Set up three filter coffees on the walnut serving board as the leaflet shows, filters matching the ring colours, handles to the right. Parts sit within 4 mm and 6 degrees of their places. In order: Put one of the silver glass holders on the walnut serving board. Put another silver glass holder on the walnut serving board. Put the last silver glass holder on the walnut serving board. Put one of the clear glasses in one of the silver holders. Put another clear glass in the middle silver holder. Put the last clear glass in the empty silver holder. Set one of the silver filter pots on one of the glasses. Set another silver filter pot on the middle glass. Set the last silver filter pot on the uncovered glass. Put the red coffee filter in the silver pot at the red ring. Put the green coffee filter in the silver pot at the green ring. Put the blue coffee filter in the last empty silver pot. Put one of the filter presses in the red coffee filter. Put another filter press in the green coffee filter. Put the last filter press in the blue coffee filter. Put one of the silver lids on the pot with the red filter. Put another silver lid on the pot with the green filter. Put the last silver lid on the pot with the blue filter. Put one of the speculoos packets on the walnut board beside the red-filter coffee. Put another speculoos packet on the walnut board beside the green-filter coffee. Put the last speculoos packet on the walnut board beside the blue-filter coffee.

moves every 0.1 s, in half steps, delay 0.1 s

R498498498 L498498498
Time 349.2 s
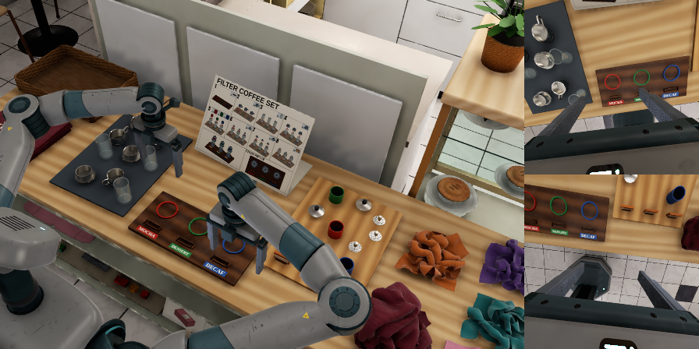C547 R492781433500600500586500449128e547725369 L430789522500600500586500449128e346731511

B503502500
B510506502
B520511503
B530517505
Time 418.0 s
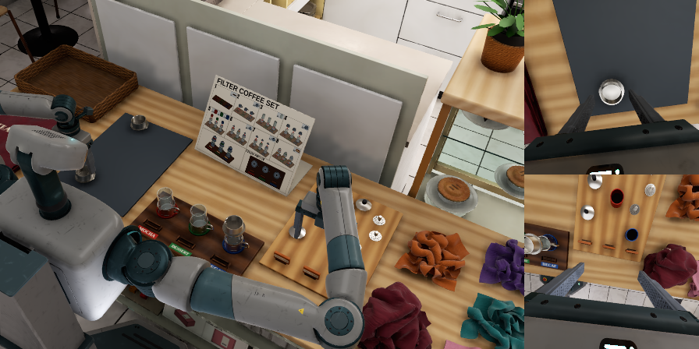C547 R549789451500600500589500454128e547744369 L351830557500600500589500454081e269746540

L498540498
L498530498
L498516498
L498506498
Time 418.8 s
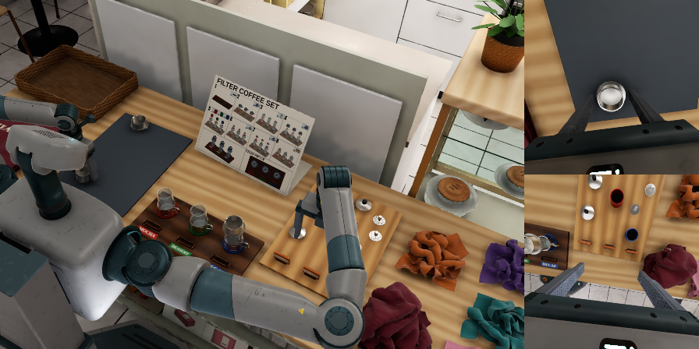C547 R549789451500600500589500454128e547744369 L352838557500600500589500454081e271749541

hold
hold
L500496498
L503484496
L512468492
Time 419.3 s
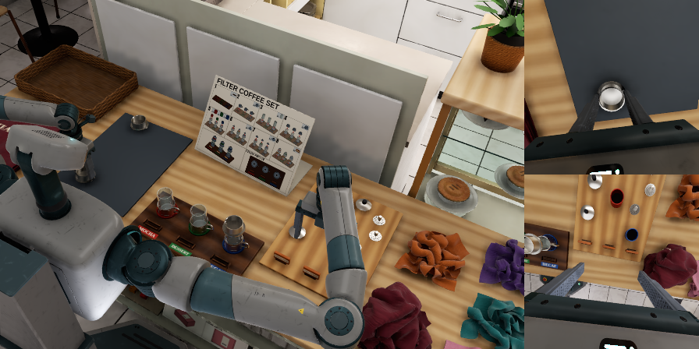C547 R549789451500600500589500454128e547744369 L351838557500600500589500454057e271749541

L536452480
L565442465e556470540
L587440455
L597446448
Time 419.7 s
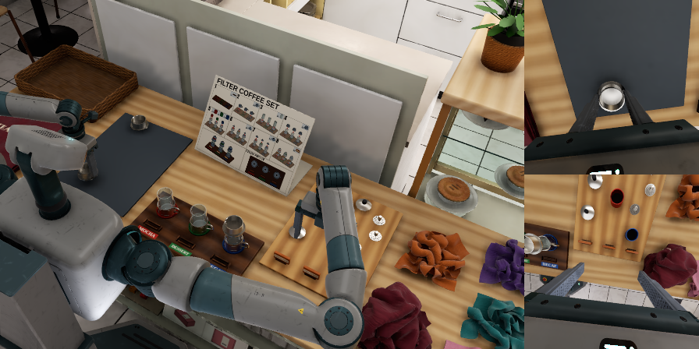C547 R549789451500600500589500454128e547744369 L357831554500600500589500454057e275746544

L601452447
L603454447
L603458445e619466552
L604460443e626462545
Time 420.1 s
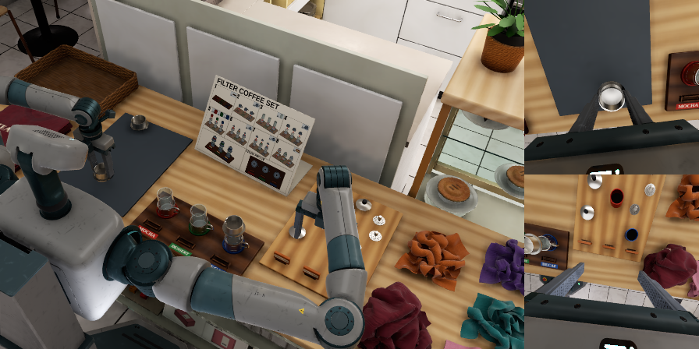C547 R550789451500600500589500454128e547744369 L375822545500600500589501454057e292741555

L604462443
L606464444
L606468444
L606468444
